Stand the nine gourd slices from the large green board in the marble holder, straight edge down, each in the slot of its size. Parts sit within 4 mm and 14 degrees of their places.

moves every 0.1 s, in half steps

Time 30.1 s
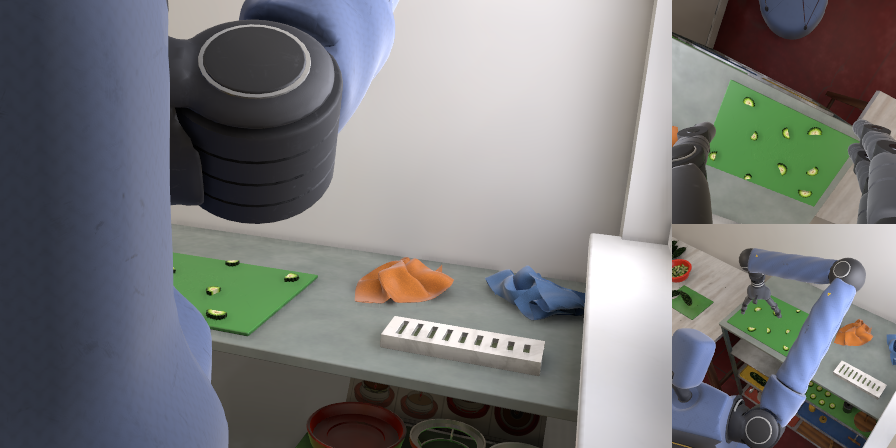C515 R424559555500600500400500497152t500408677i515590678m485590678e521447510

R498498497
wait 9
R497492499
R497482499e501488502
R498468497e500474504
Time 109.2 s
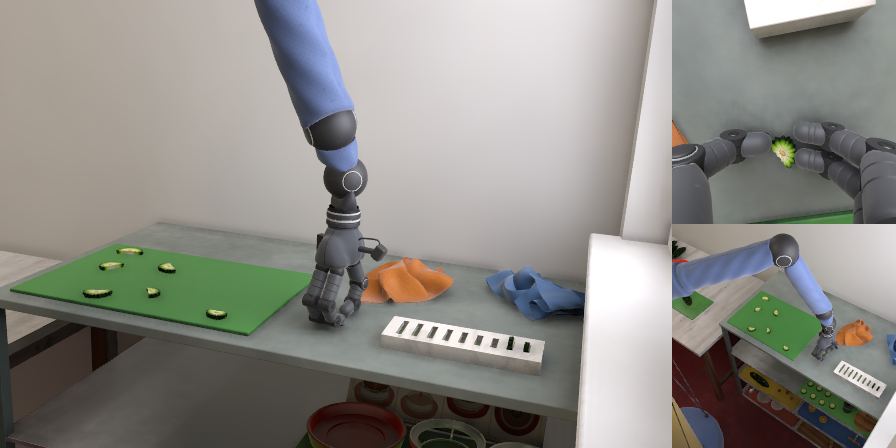C515 R507633564500600500444500417022t500476658i515519659m485523660e458448534

R497484499
R497480499i500501501
R497484499
hold
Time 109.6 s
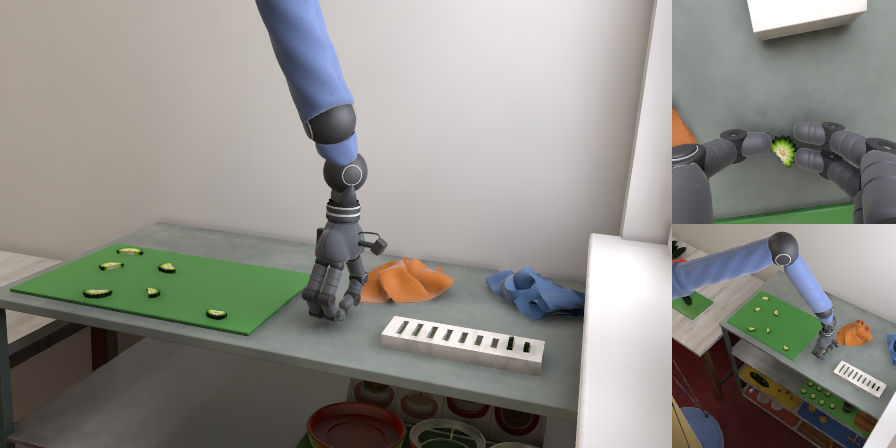C515 R507630564501600500444500417022t500476658i515519659m485522660e457446534

hold
hold
R502482489
R509464477500498500500
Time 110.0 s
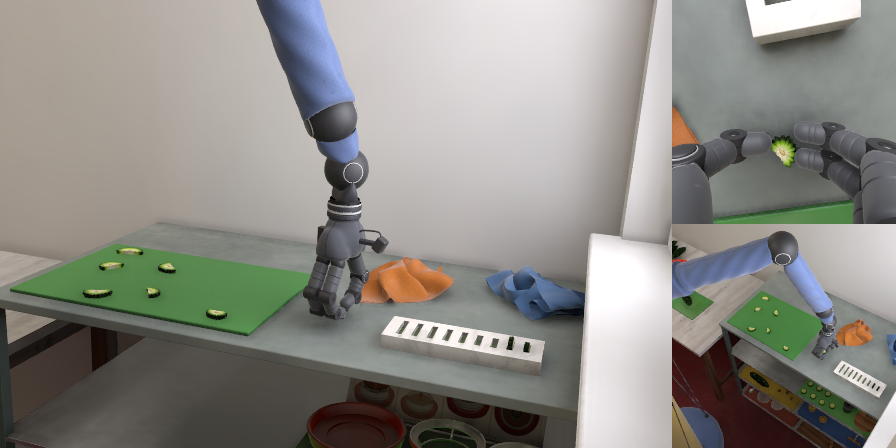C515 R508628563501600500444500417023t500476659i515519659m485522660e457445533

R526452467498490494500
R541452460495484489500
R549460461491482479500
R549470466489480472500
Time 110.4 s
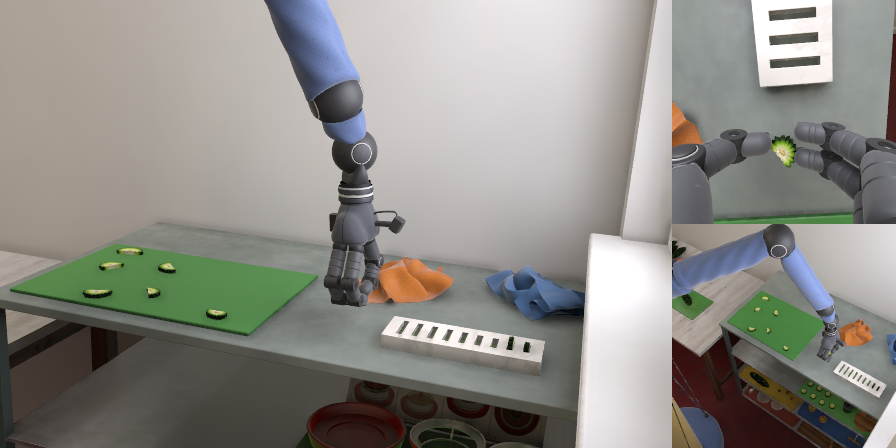C515 R517619555512599496454502411023t500476659i515519659m485522660e454437533

R547476470486480466500
R546478472482480464500e488506541
R545482473481482463500
R545484473480482461500
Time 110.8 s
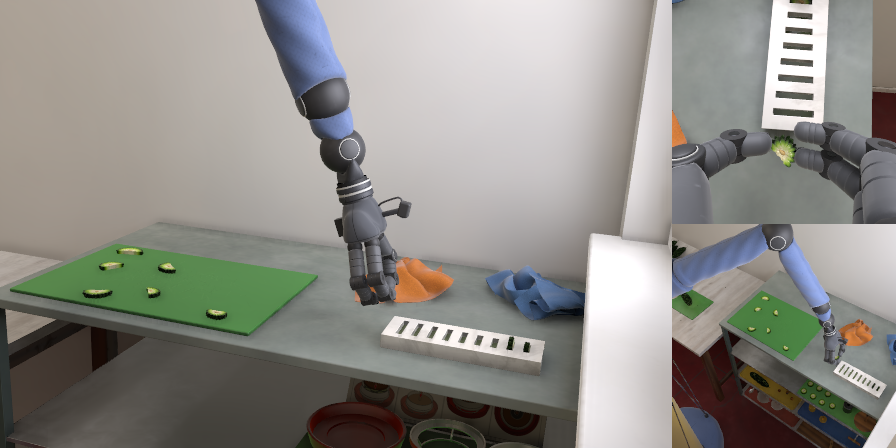C515 R528615549537592488467501405023t500476659i515519659m485522660e451435540

R545486473478482459500t500503499i500499500m500497499
R545490473477484460500m500496499
R546492475474486460500
R547494477474488460500i500499500
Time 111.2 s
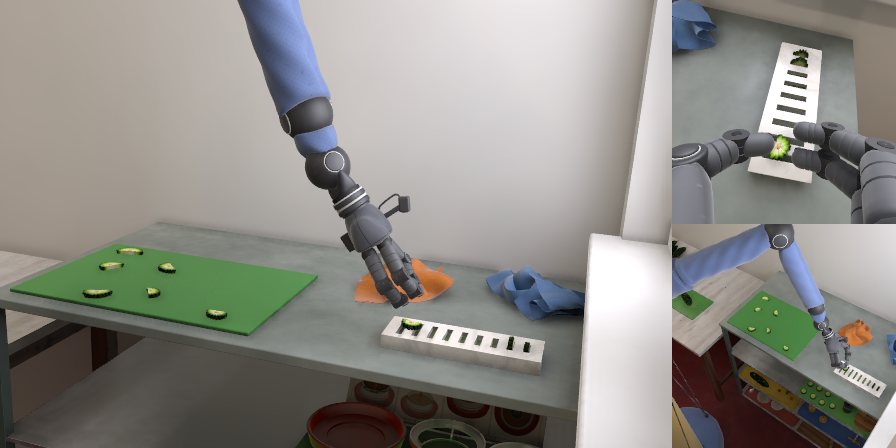C515 R539613544562576480478492403018t500478658i515518659m485519659e449441549

R548496474474488460500t500500501i500501501m500500501
R549498473474488460500t500500501
R551500472475490461500
R555502471475492461500
